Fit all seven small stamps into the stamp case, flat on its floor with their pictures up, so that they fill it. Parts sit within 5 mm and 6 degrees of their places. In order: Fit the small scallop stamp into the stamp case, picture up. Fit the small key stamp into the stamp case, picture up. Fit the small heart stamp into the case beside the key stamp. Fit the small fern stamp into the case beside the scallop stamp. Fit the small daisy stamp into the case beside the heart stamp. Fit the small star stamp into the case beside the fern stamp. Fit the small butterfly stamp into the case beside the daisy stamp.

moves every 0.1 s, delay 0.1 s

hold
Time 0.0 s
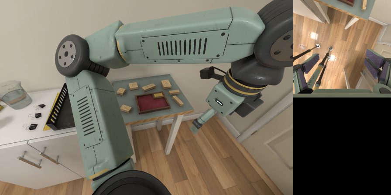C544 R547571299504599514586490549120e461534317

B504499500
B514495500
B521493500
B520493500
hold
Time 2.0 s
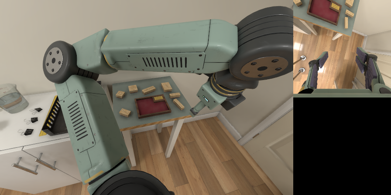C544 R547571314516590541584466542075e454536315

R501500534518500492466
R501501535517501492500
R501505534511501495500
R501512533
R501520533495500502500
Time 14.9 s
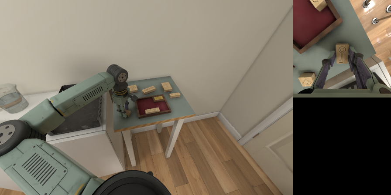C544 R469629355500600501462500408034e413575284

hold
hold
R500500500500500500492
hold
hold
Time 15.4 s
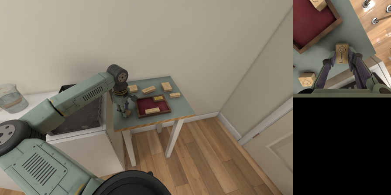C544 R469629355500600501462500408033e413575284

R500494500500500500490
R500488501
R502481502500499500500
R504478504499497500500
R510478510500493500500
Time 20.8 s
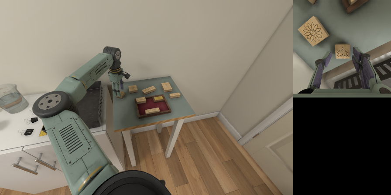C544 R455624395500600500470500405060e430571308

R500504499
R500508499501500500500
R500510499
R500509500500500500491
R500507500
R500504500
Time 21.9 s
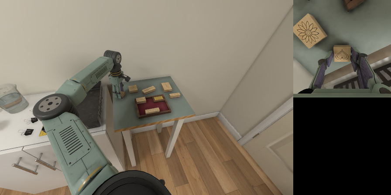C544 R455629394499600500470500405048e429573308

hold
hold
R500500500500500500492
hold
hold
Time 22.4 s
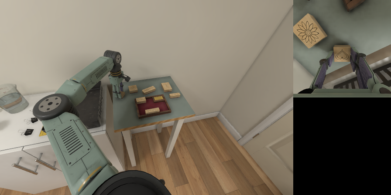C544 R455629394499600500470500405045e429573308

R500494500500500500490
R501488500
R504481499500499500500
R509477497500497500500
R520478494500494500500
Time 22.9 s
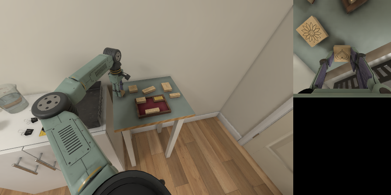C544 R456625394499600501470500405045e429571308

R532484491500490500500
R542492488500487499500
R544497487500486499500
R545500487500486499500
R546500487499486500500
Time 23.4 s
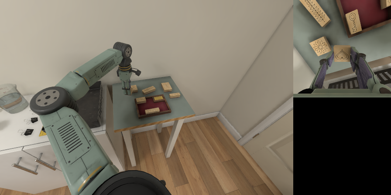C544 R473618389500600501489501401045e431566309

R547500486499486500500
R544500487500486499500e512501511
R542500487500486499500
R538500489500488499500
R527501492500492500500
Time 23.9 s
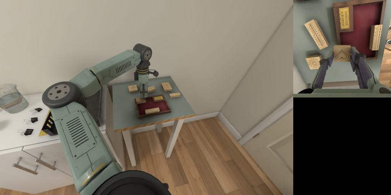C544 R497617382500600501515501401045e437566314

R514502496500496500500
R504503499
R501503500
R500503500
R500502500
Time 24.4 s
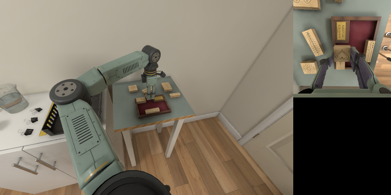C544 R504619380500600501522501403045e440565317

hold
R500501500
hold
hold
R500501500
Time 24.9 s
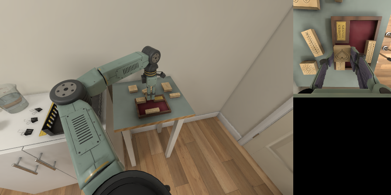C544 R504619380500600501522501403045e440566317

R499503499499500499500
R499508499
R500512500
R500513500
R500512500
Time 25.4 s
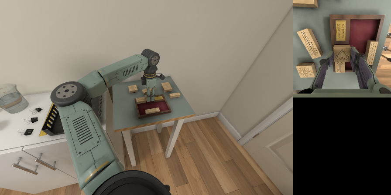C544 R504623380501600500522500403045e439568317

R500509500
R500506501500500500510
R500503501500500500506
hold
hold
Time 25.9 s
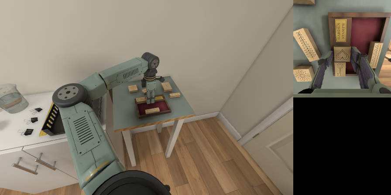C544 R504627380501600500522500403051e439570317

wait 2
R500495500
R500490500
R500487503500499500500
R500487508500497500497
R500492518500494501500
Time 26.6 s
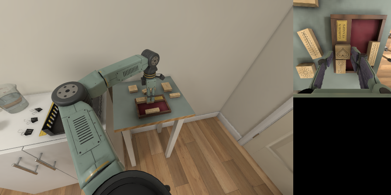C544 R504623381501600500523500403051e440568317

R499497528500490501500
R499500535500488500500
R499500538500487500500
R499501537500487501500
R499501532501489501500
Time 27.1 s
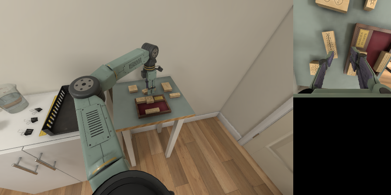C544 R504621397500600499542499409048e450567323

R500503523501492500500
R500506513501495500500
R500508505
R499507501
R500504500
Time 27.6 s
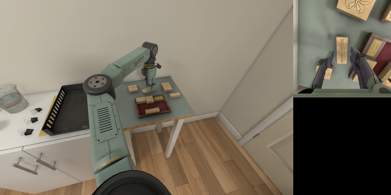C544 R504624405500600499551499414048e459568328

R500501500
hold
hold
R500504500501500500500
R500508500
R499510500
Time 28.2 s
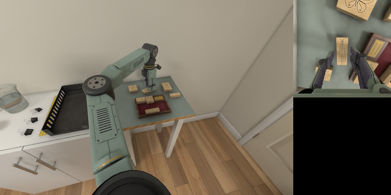C544 R504625405500600500551501414048e458569328

R499509500500500500491
R500507500
R500504500
R500502500
hold
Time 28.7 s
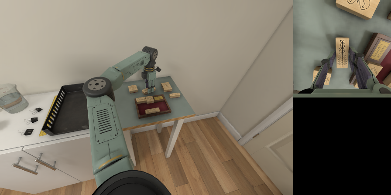C544 R504629406500600500551501414039e457571328

R500500500500500500489
hold
hold
hold
hold
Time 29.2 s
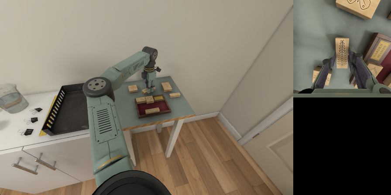C544 R504629406500600500551501414034e457571328

R500500500500500500491
hold
hold
R500494500
R500487500
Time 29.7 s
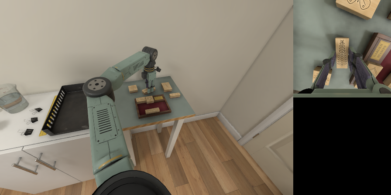C544 R504629405500600500551501414033e457571328

R500480498500499500500
R499477496500497500500
R497479490500492500500
R496485484500487500500
R495492480500483500500
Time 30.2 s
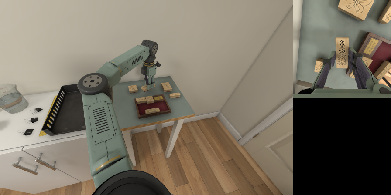C544 R503619402499600501558501418033e456566326

R494497478499482499500
R493500477499481499500
R493500477499481500500e480500487
R494499477499481500500e482501488
R494500478499481500500
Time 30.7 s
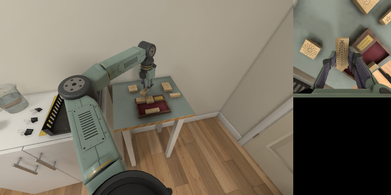C544 R499617391500600501582501442033e445564320

R494500478499481500500
R494500478500482500500
R494500477500482500500
R494500478499481500500
R494500478499481500500
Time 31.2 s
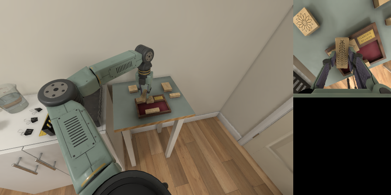C544 R496618379500600501597501474033e436563313

R494500478499482499500
R493499477500481499500
R493499478500481500500
R494500479499483500500
R496501482499485500500
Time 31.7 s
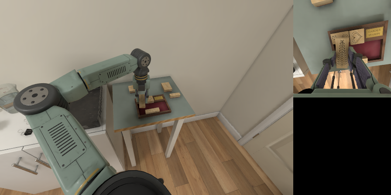C544 R493617367500600501600500508033e428560305

R497501487499489500500
R498501493500495500500
R499502497500498500500
R500503500
R500504500
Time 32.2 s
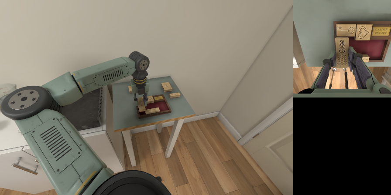C544 R492618362500600500598500522033e425559300

hold
R500501500
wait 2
R500501500
R500503500
R500508500
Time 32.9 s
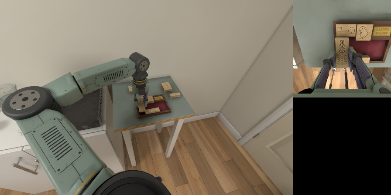C544 R492619362500600500598500522033e425560301

R500512499
R500514499500499500500
R500513500
R500509500500500500500
R500506500500500500510
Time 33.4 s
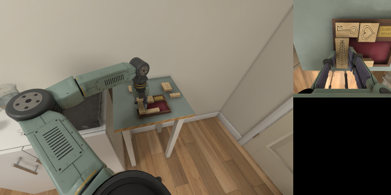C544 R492625362500600500597500523033e425563301

R500503500500500500506
hold
hold
hold
hold
R500494500
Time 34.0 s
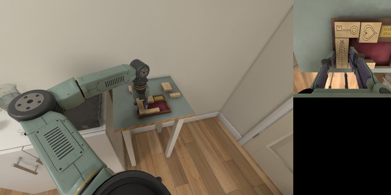C544 R492627362500600500597500522040e425563301

R500489501
R499486503
R497486508500500500532
R493491520
R489497531500499500500
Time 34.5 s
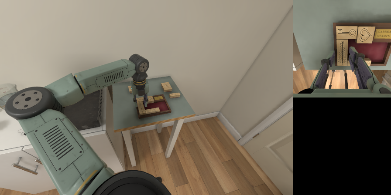C544 R491621365500600500597500522043e425561301

R487500539e512507516
R485500543500499500500
R485500545
R485500545501499501500
R485500545501499501500
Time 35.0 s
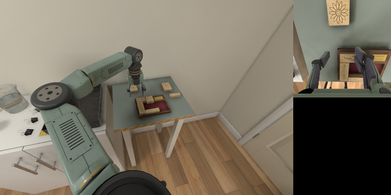C544 R484621386500600499597500524072e432563310

R485500545501499500500
R486500542501499500500
R487501537
R491504524502499501500
R495507513
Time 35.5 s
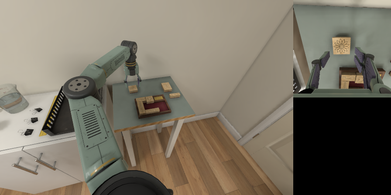C544 R476621407500600499597500526071e446565321

R498509506
R500509503
hold
hold
hold
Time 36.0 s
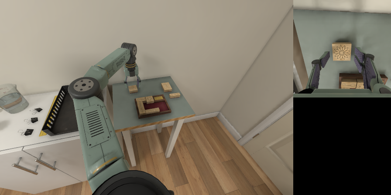C544 R476625409500600500597500526072e449567323

R499504499
R499508499
R500510499
R500509500500500500491
R500507500
R500504500
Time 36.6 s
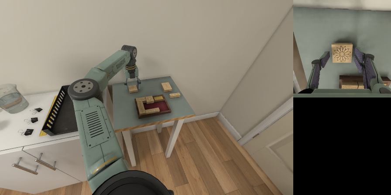C544 R475628409500600500597500526071e448569323

R500502500
hold
R500500500500500500489
hold
hold
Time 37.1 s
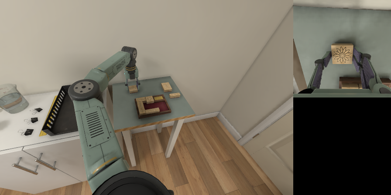C544 R475630409500600500596500526059e448570323

hold
hold
R500500500500500500491
hold
hold
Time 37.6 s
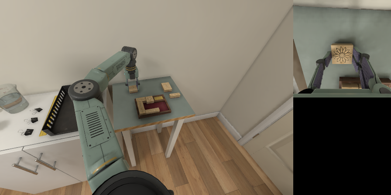C544 R475630409500600500596500526057e448570323

R500494500
R500488500
R502480497
R506477493
R514478483500501500500
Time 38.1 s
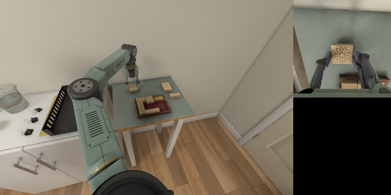C544 R476625409500600501597500526057e448567322

R522484473
R528491465499501499500
R530497461498501499500
R530499461499501500500
R531500461499501500500
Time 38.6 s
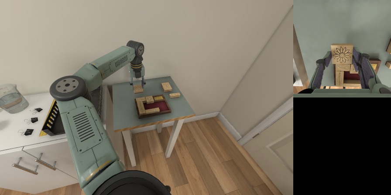C544 R487618394500600501597500525057e440562316

R532500459499502499500
R531500460e494500495
R529500464499501499500
R527500467
R518501477499501500500
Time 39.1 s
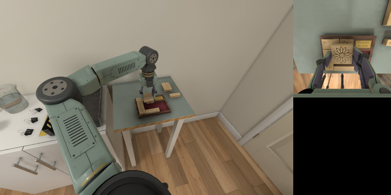C544 R503618374500600501597500522057e436560312

R510501488
R504503496
R501504499
R500503500
R500502500
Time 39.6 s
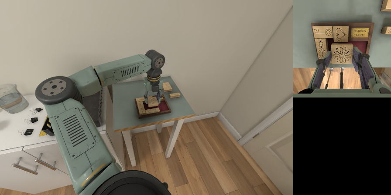C544 R508619367500600500598500521057e436560312

hold
hold
hold
R501501500
R502504501500499500500
R502508501
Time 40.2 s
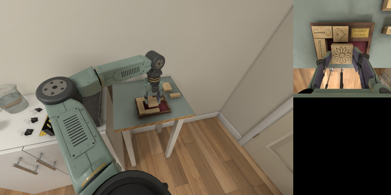C544 R509620367500600500598500522057e436560312

R500512500
R500514500
R500514500
R500510500
R500506500500500500510
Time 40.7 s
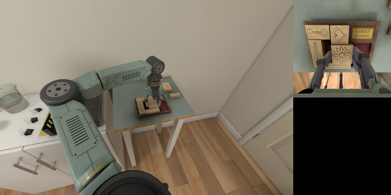C544 R509626367500600500597500522057e436563313

R500503500500500500506
R500501500
hold
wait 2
R500495500
R500489500
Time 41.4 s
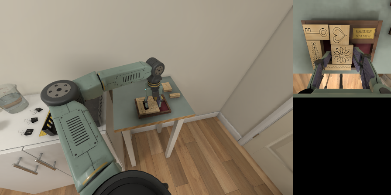C544 R509628367500600500598500522063e436564313

R503485502
R508486505500500500521
R520492513500501500500
R531497521
R540500526500502500500
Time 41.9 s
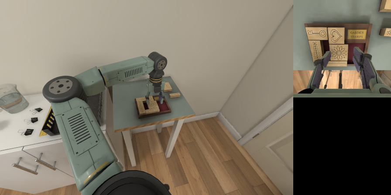C544 R513622370500600500598500522067e440561316

R544500528
R546500529501502500500
R546500529
R541500527501501500500
R537501524501502499500
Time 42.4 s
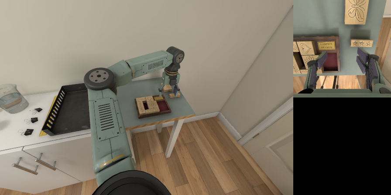C544 R535621384500600499598500519084e464562329

R526504517
R514508509
R505509504
R501509502501500500500
R500506501
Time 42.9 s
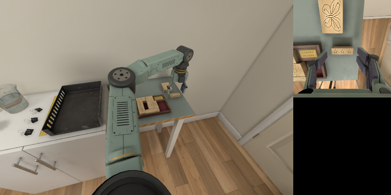C544 R547624392501600500598499517084e478565333

hold
hold
hold
R500502500
R500504500500500501500
R500505500
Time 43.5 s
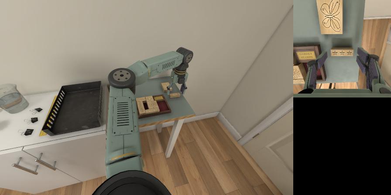C544 R547626392501600500598499517084e478565333

R501505500500500500491
R500504500
hold
R500501500
R500501500500500500489
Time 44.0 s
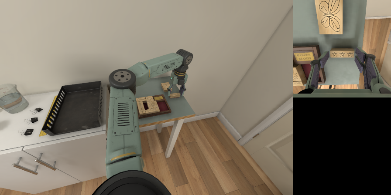C544 R547628392500600500598500518075e478566334

R500500500
hold
hold
hold
R500500500500500500491
